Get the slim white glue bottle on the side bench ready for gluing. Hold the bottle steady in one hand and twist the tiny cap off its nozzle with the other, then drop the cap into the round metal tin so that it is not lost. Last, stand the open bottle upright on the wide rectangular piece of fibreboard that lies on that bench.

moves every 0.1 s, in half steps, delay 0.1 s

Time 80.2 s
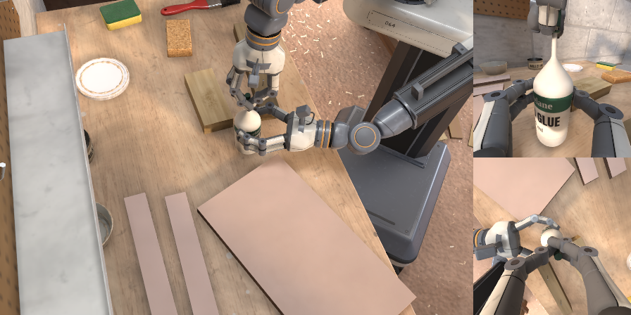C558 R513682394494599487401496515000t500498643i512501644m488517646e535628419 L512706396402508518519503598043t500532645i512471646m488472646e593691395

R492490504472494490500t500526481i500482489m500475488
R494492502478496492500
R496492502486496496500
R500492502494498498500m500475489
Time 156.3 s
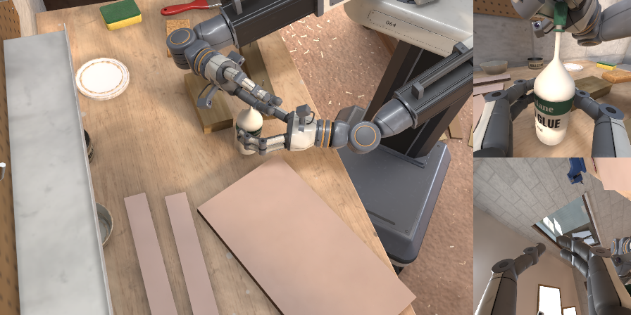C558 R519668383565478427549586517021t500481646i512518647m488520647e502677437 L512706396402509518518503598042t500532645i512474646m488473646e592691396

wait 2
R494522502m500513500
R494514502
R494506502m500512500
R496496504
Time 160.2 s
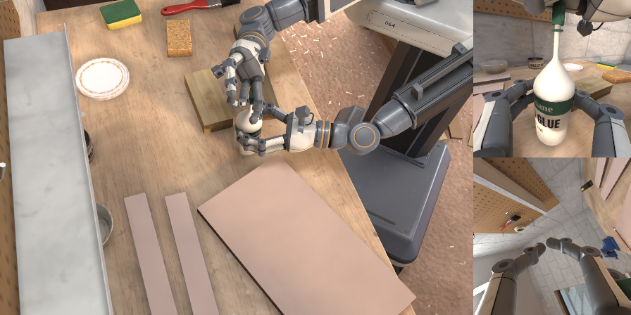C558 R505668383479482404547584474026t500481646i512499641m488550647e540672452 L511706395402509518518502598041t500532645i512473646m488473646e592691395

R500504502m500499500
hold
R502504500
Ri500502500
Rm500501500
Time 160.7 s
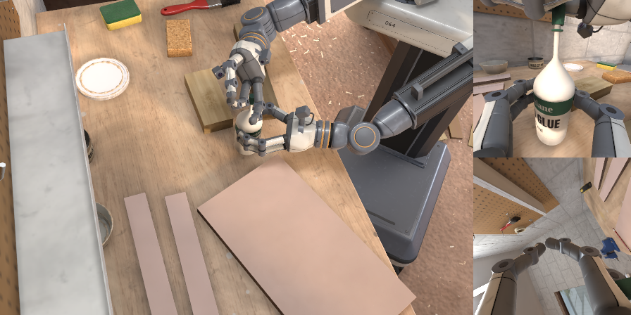C558 R505668383478483404547584474025t500481646i512498640m488548647e541672452 L511706395402509518518502598041t500532645i512473646m488473646e592691395

Ri500504501m500502500
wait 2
R500504502
R502508500
R502510500498498502500
R502510498498496502500i500500501m500500499
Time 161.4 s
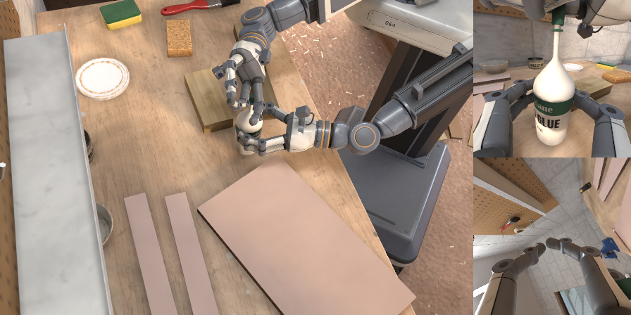C558 R505669383479483404547584475026t500481646i512499640m488549647e540672452 L512706395402509518518502598041t500532645i512473646m488473646e592691395

R502512498498492502500i500501501
R506512496496488502500i500502502
R508512496496482502500i500506503m500501500
R510512494496476502500i500509503m500503500
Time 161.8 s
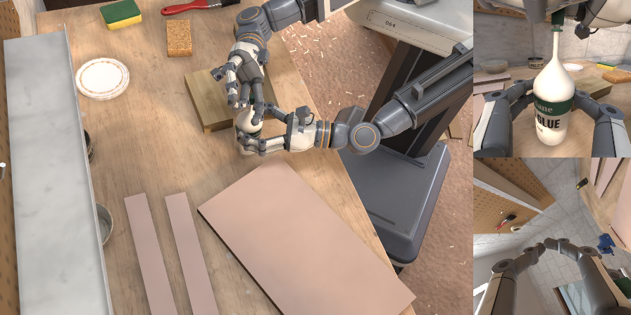C558 R506669383485484402549584479024t500481646i512496640m488548646e538672452 L512706395402509518518502598041t500532645i512473646m488473646e592691395

R512510494496472502500i500512503m500503501
R516506494494468502500
R518506494494466502500
R516506494494466502500i500500499m500494500
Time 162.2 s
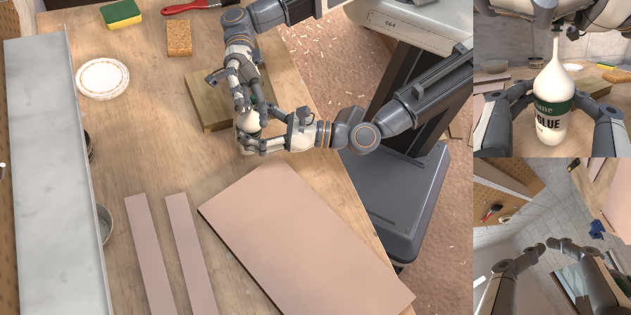C558 R510670382508484402553584491028t500481646i512500641m488553646e527674451 L512706395402509518518502598041t500532645i512473646m488473646e593691395

R512506496496474502500i500499499m500490500
R508506498496484502500m500486500
Ri500504501m500487500
R504504498i500508504m500492501
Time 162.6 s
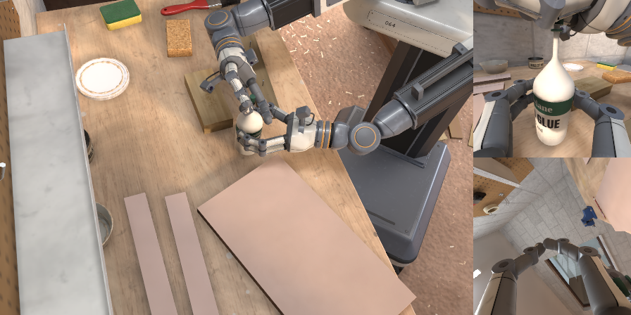C558 R511670381521484403553585498022t500481646i512495638m488545646e522674449 L512706395402509518518502598041t500532645i512473646m488473646e593691395

Ri500513505m500499502
hold
hold
hold
R506506496496492500500
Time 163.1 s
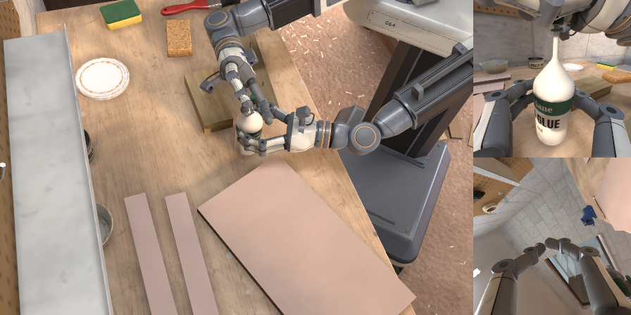C558 R511670381521484404553585498024t500481646i512498640m488547647e521674449 L512706395402509518518502598041t500532644i512473646m488473646e593691395

R512506494496484500500
R516506494496474498500
R522506494494466498500
R522506496494462500500
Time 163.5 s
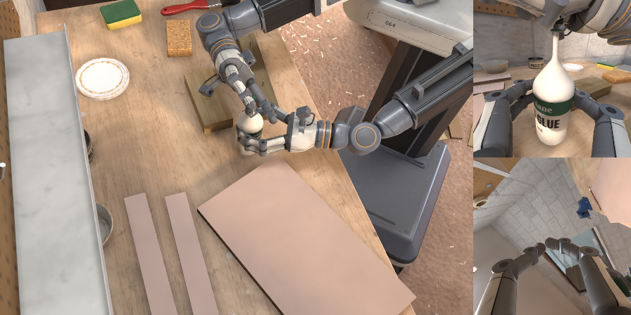C558 R514670380537484408553584507024t500481646i512498640m488547647e514674446 L512706395402509518518502598041t500531644i512473646m488473646e593691395

R522508498494460500500
R522508500494460498500
R524508500496462498500
R520508502496466498500
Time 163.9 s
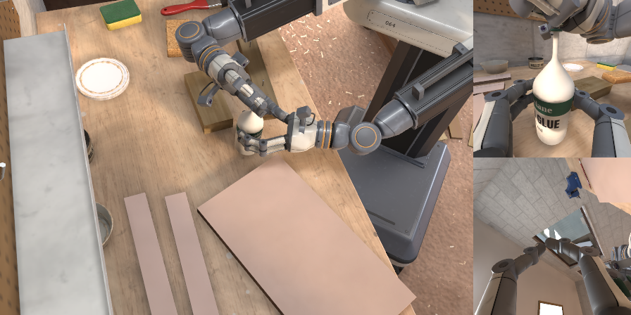C558 R518670381558485420549585520024t500481646i512498640m488547647e506675440 L512706395402509518518502598041t500531644i512473646m488473646e593691395

R516508504494472496500
R512508502494482496500
hold
hold
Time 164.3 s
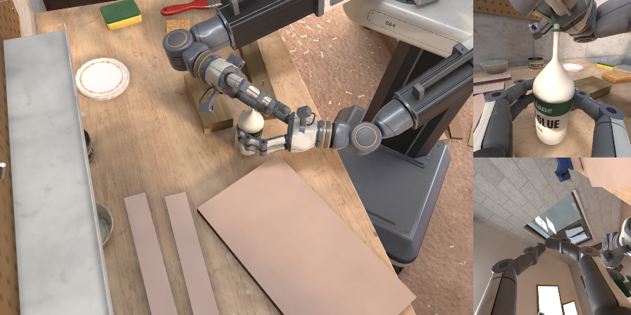C558 R521670382571485431545585528024t500481646i512498640m488547647e500675435 L512706395402509518518502598041t500531644i512473646m488473646e593691395

hold
R500504500494502494500
R496500502494504494500
R496498502494506496500
R500496502
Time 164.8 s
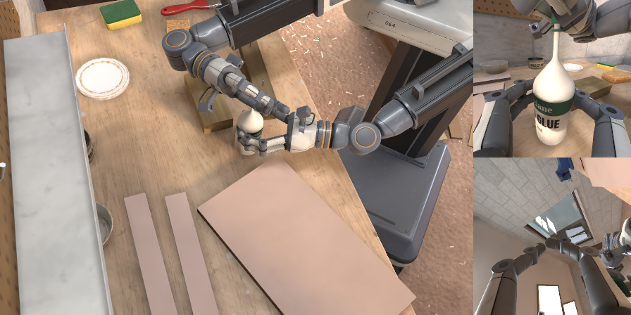C558 R520670382570484430546585527025t500481646i512499640m488548647e500675435 L512706395402509518518502598041t500532644i512473646m488473646e593691395

Ri500501500m500503499
R502498500m500503499
Ri500500499m500502499 Lt500468488m500524493
Rm500499500
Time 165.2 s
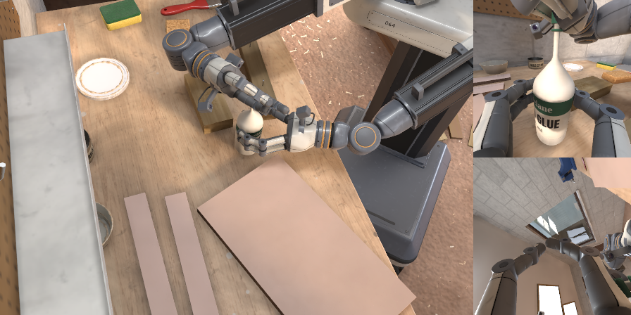C558 R520670382569483430547585525027t500481646i512498639m488553646e500675435 L512706395402509518518502598041t500532644i512473646m488473646e593691395

Ri500494493m500504499
Ri500490491m500507500
Ri500488489m500509500
Ri500488488m500507500
Ri500491489m500502501
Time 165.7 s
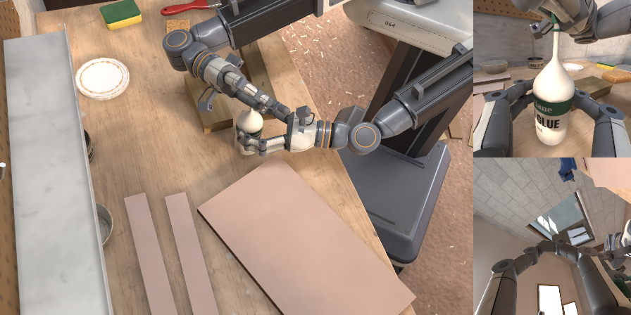C558 R520670382569483430547585525026t500481646i512487630m488560646e500675435 L512706395402509518518502598041t500531644i512473646m488473646e593691395

Ri500495491m500496501
Ri500500495m500490501
hold
hold
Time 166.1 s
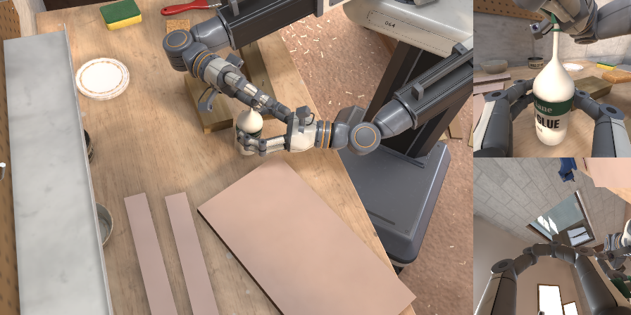C558 R520670382569483430547585525022t500480646i512483622m488556646e500675435 L512706395402509518518502598041t500531644i512473646m488473646e593691395

Ri500508510m500501499
Ri500510511m500503499
Ri500513512m500505499
Ri500513510
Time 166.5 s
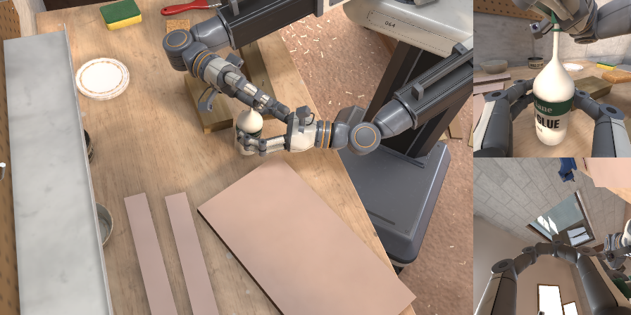C558 R520669382569483430546585525025t500481646i512489629m488556645e500675435 L512706395402509518518502598041t500531644i512473646m488473646e593691395

Ri500509506m500501500
R498500504i500503501m500497501
R496496506
R496492506
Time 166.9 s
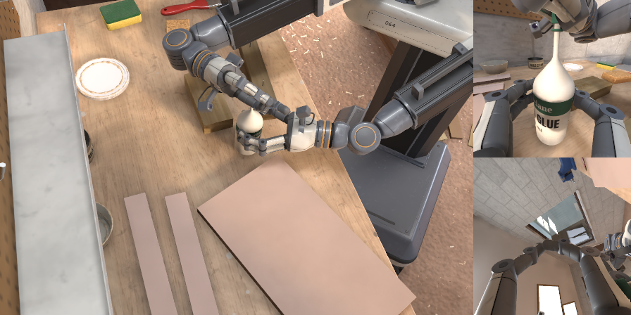C558 R520669382569483430546585525029t500481646i512494634m488560645e500675436 L512706396402509518518502598041t500532644i512473646m488473646e593691395

R498486506
R500478504
R502474502
R502478500m500497501
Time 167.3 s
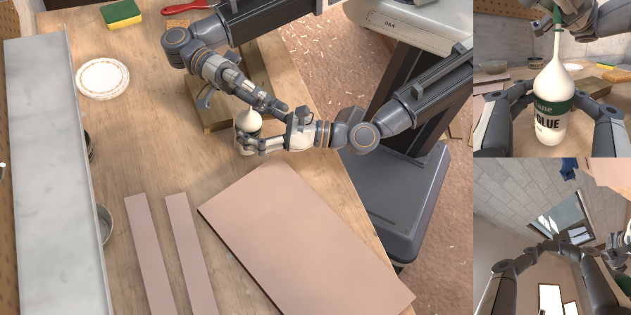C558 R519667383569482430547585524028t500481646i512495634m488557646e500673436 L511706395402509518518502598041t500531644i512473646m488472646e592691395

R502484500i500500499m500499501
hold
hold
hold
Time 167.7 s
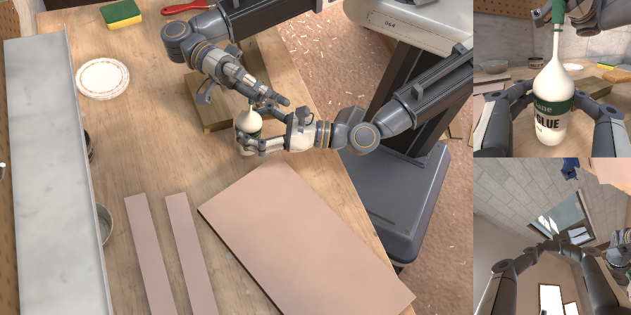C558 R519664383569482430547585525028t500481646i512495633m488556647e500671436 L511706395402509518518502598042t500531644i512473646m488472646e592691395

R502488502520502506500t500495500i500528514m500491500
R500480504540502516500m500488500
R498474510560506525500m500488500
R494476514574510535500m500488500
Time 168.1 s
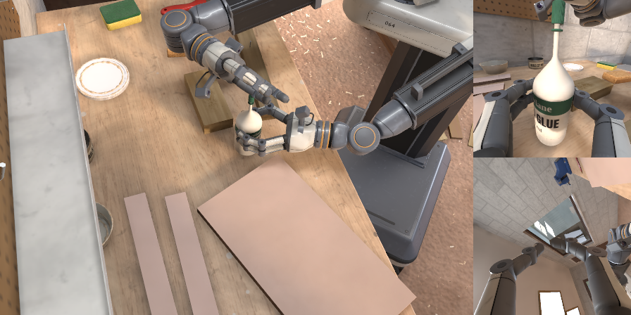C558 R519663383569495428543583536037t500478646i512513644m488549647e500663438 L511706395402509518518502598042t500531644i512473646m488472646e592691395

R492482522581514543500m500488500
R490490526577514547500m500488500
R488502528573514547500m500488500
R488514528571514549500m500488500
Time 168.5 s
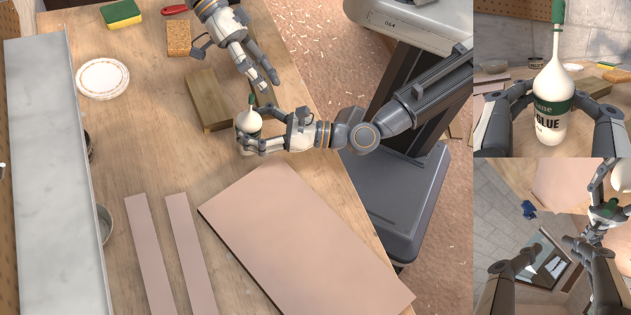C558 R516661389552558438527558577035t500476646i512523647m488534647e508628436 L511706395402509518518502598042t500531644i512473646m488472646e592691395

R490524526571516549500t500503499i500498500m500499500
R492532522571516547500t500508497i500494498m500498499
R496538514565518543500t500499500i500501500m500496500
R498540508556520539500t500497501i500502500
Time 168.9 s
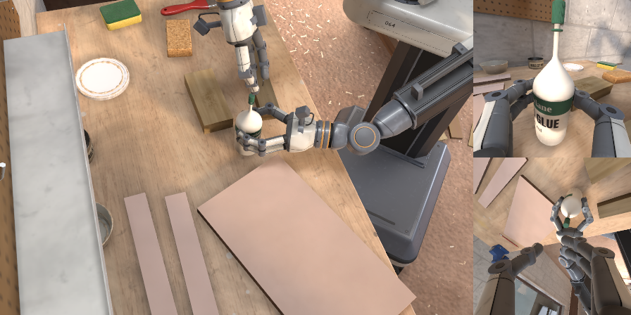C558 R513668394522594473524522595026t500480644i512520646m488528646e522618422 L511706395402509518518502598042t500531644i512473646m488472646e592691395

R502534504542518531500
R502524502528514524500
R502512502516508512500
hold
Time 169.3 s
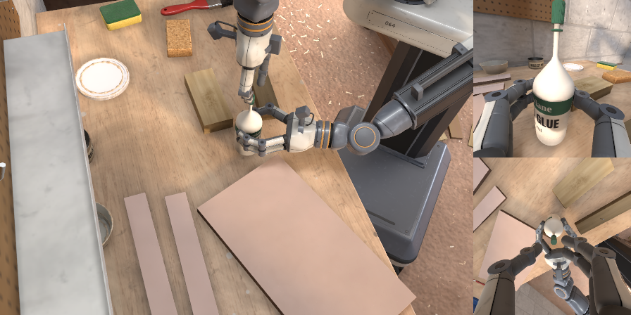C558 R513674395502600497533502595030t500476646i512522646m488523647e530620413 L511706395402509518518502598042t500531644i512473646m488472646e592691395

R502500500
hold
hold
hold
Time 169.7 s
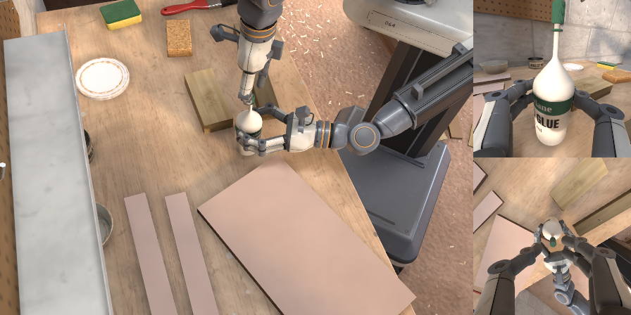C558 R513675395500600500534500594030t500476646i512523646m488523647e531621412 L511706395402509518518502598042t500531644i512473646m488472646e592691395

R502508500t500506500i500496500m500495500
R502518498
R500522498t500506500i500496500m500495500
R500518498t500506500i500496500m500495500
R502510500t500506500i500496500m500495500
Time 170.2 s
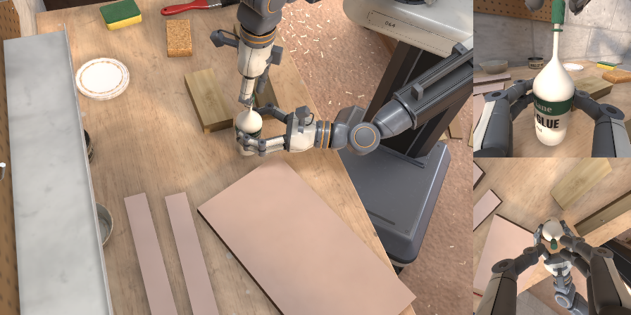C558 R513678395500600500534500594020t500482646i512519646m488519647e530623412 L511706395402509518518502598042t500531644i512473646m488472646e592691395

R502504500t500506500i500496500m500495500
Rt500506500i500496500m500495500
Rt500506500i500496500m500495500
Rt500506500i500496500m500495500
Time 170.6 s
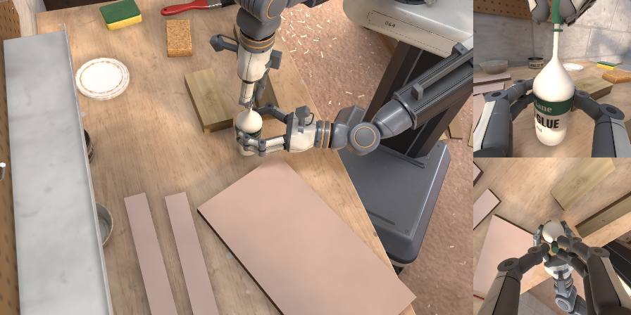C558 R513680395500600500534500594007t500489646i512514646m488513647e530625411 L511706395402509518518502598042t500531644i512473646m488472646e592691395

Rt500501499i500495500m500499499
Rt500500499i500495500m500500499
Ri500495500
Ri500495500
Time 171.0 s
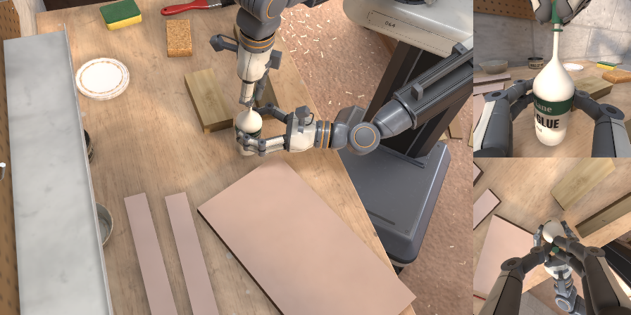C558 R513680395500600500534500594003t500491646i512510647m488512647e530625411 L511706395402509518518502598042t500531644i512473646m488472646e592691395

Ri500499500
R502496502500496500500t500504498i500499499m500497499
R504496502500476500500t500508497i500497498m500494498
R504498500500450500500t500509496i500495497m500493497
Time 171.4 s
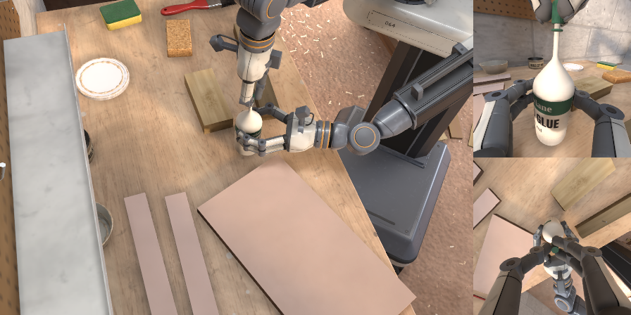C558 R513680395500600500527500596001t500491645i512508646m488511646e531625412 L511706395402509518518502598042t500531644i512473646m488472646e592691395

R504498500498422500500m500494498
R504496500498404500500t500505498i500497499m500497499
R504496502500394500500i500497499m500496499
R504496502500392500500t500506498
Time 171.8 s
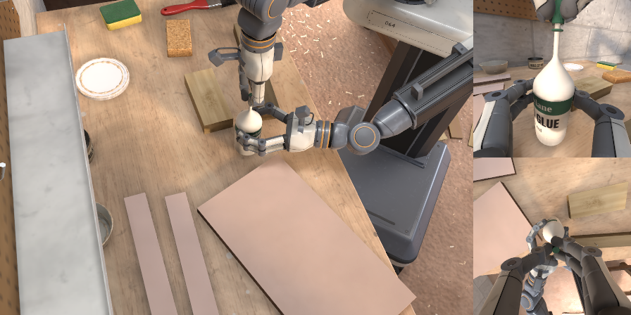C558 R513680395500600500464500593000t500493645i512506645m488510646e531625411 L511706395402509518518502598042t500531644i512473646m488472646e592691395

R504496504498392500500t500507497i500496499m500495498
R504496504498392500500m500494498
R502496504500392500500t500507497i500496499
R502496502500392500500
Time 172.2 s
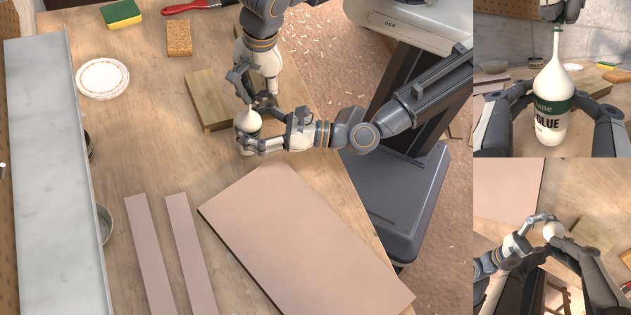C558 R514680395500600500409500541000t500493645i512504645m488510646e532625412 L511706395402509518518502598042t500531644i512473646m488472646e592691395

R502496502498392500500
R502496504498392500500
R500496504500392500500
R500496502500390500500
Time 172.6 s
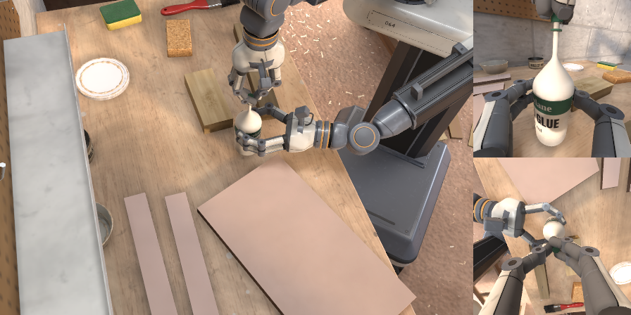C558 R514680396500600500406500466000t500493645i512503645m488510646e532625413 L511706395402509518518502598042t500531644i512473646m488472646e592691395

R500496502500390500500
R500496502498392500500
R498496502498392500500
R498496500500392500500
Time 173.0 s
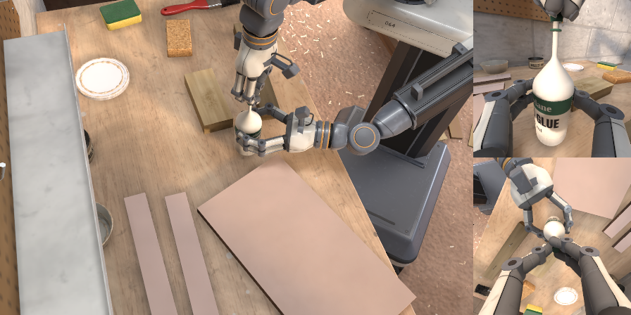C558 R514679396500600500458500409000t500493645i512503645m488510646e532625413 L511706395402509518518502598042t500531644i512473646m488472646e592691395

R500496500500392500500
R500496500500392500500
R500496500500392500500
R498496498500390500500
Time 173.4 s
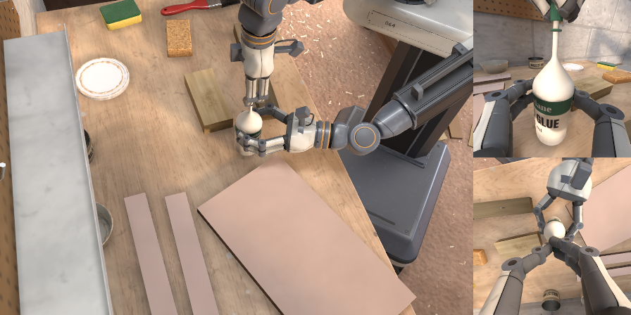C558 R513679397500600500533500406000t500494645i512503645m488510646e531624413 L511706395402509518518502598042t500531644i512473646m488472646e592691395

R500496498498390498500
R500496498498392498500
R500496498500392500500
R502496498500392502500
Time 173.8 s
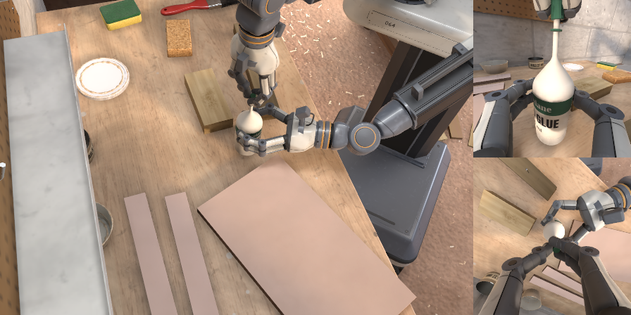C558 R512679396500600500590500457000t500494645i512503645m488510646e530624413 L512706395402509518518502598042t500531644i512473646m488472646e593691395

R502496498500392500500
R502496498500394500500
R502496498500404500500
R502496498498422500500
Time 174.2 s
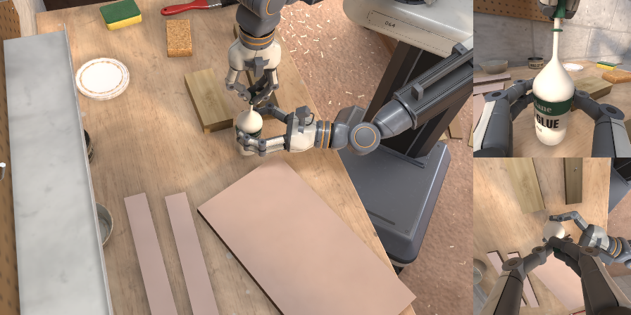C558 R512679395500600500596500529000t500494645i512503645m488510646e530624412 L512706395402509518518502598042t500531644i512473646m488472646e593691395

R502492500500454500500
R502488502500482500500
R502484502t500504498i500499500m500496499
R502482502
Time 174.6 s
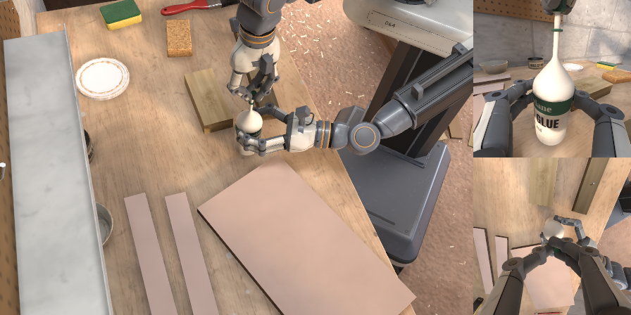C558 R512677395500600500587500549000t500494645i512503645m488510646e530623412 L511706395402509518518502598042t500531644i512473646m488472646e593691395

R502480500
R502478500m500495498
R500480500
R500484500
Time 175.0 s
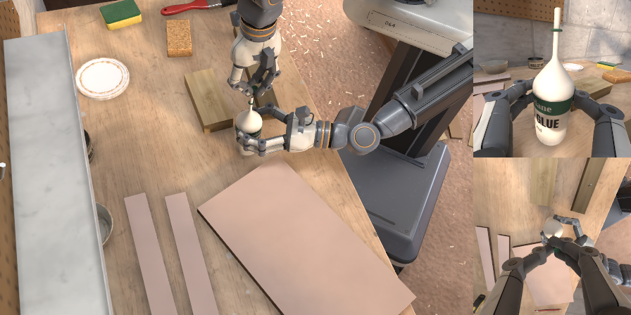C558 R512673395500600500587500548000t500494645i512503645m488510647e530619412 L511706395402509518518502598042t500531644i512473646m488472646e592691395

hold
hold
R502498502
hold
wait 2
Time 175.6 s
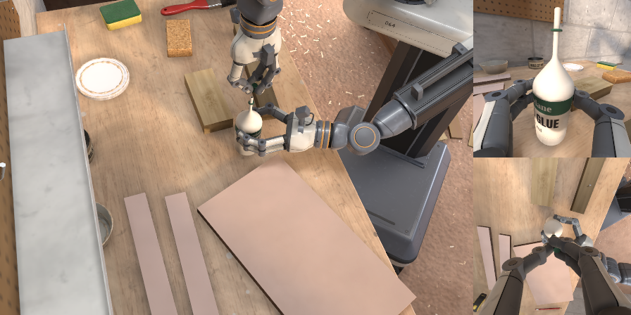C558 R512672395500600500588500548000t500494645i512503645m488510647e530619412 L511706395402509518518502598042t500531644i512473646m488472646e592691395

R486496500498506502500 L502494502
R468496498498514504500 L502488500
R450496497496522508500 L502478498
R434498497492528512500 L502472494
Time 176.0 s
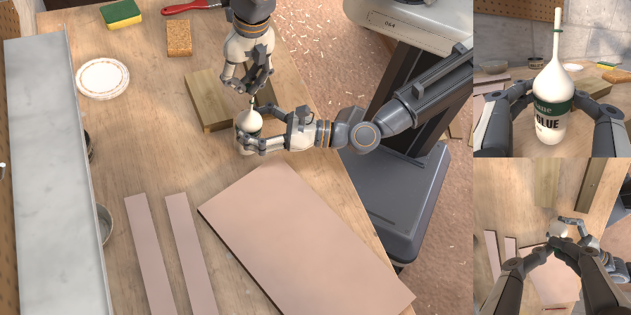C558 R506672395497600499591503540000t500494645i512503645m488510647e526618412 L511704395402509518518502598042t500531644i512473646m488472646e593690395

R416500497490536514500 L506468488
R400502495488542514500 L508464482
R388506493484548516500 L510464474
R384510493482550518500t500505498m500494498 L510468468
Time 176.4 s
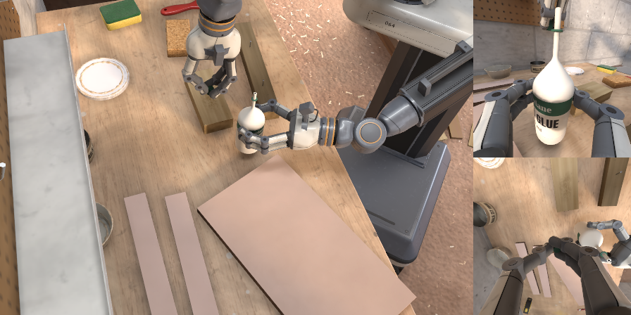C558 R485673394486599493598515511000t500494645i512503645m488510647e513619413 L512698391402509518518502598042t500531644i512473646m488472646e594684392

R386516493478552516500t500506498i500498499 L512470460
R388520493476552516500t500507497m500493497 L513474456
R392524493476550514500 L515480452
R396528495474548514500t500507497i500497499m500493497 L515482450
